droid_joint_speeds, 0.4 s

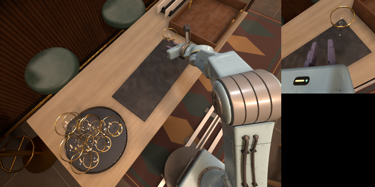R joints 23 38 -26 102 116 39 43, 606 -397 164, 81 -32 -50, -37 -93 -1, 27. Torso joints 493. Base. Camera 393 73 731, 28 -25 -93, -76 -65 -5

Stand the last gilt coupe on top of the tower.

[0.17, 0.20, 0.02, -0.28, -0.11, 0.01, 0.16, 0.63, 0.000, 0.000, 0.000, 0.000]
